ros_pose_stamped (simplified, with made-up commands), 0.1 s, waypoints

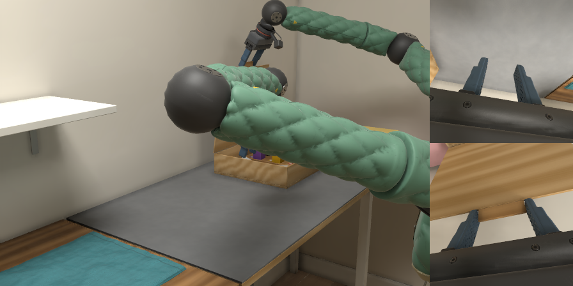R 892 -261 393, 52 0 -86, 0 100 0, 70. L 624 143 191, 34 0 -94, 0 100 0, 41. Base. Camera -121 1277 564, 59 -77 -25, -80 -60 -1
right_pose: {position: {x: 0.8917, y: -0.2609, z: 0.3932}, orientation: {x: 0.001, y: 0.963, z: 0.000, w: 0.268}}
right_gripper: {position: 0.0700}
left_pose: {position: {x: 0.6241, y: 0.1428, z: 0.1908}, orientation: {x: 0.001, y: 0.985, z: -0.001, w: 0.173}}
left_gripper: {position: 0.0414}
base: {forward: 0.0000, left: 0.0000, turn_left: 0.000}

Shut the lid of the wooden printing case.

right_pose: {position: {x: 0.8769, y: -0.2608, z: 0.3920}, orientation: {x: -0.002, y: 0.964, z: 0.001, w: 0.266}}
right_gripper: {position: 0.0649}
left_pose: {position: {x: 0.6238, y: 0.1439, z: 0.1914}, orientation: {x: 0.001, y: 0.984, z: 0.000, w: 0.177}}
base: {forward: -0.0001, left: -0.0001, turn_left: 0.000}
